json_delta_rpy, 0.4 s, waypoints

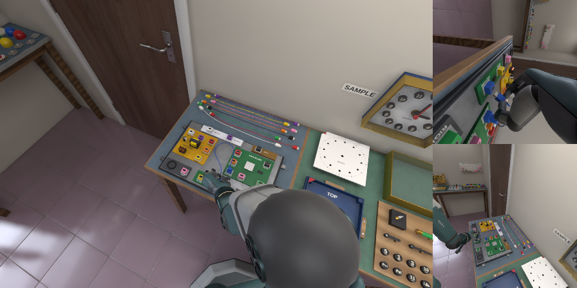R 36 532 40, 49 61 -63, -77 64 2, 3, tips 19 34 107, 18 58 108, 7 45 63. Base. Head 77 58. Camera -45 240 742, 11 51 -85, 98 -22 0

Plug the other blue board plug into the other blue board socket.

{"arm": {"position": {"x": -4.0, "y": -3.9, "z": -6.4}, "rotation": {"roll": 0.0, "pitch": 0.0, "yaw": 0.6}, "grip": 0.00, "thumb": {"thumb_x": 0.0, "thumb_y": 4.0, "thumb_z": -1.0}, "index": {"index_x": 1.0, "index_y": -4.0, "index_z": -2.0}, "middle": {"middle_x": 0.0, "middle_y": -1.0, "middle_z": 2.2}}, "head": {"pan": -0.1, "tilt": 0.0}}
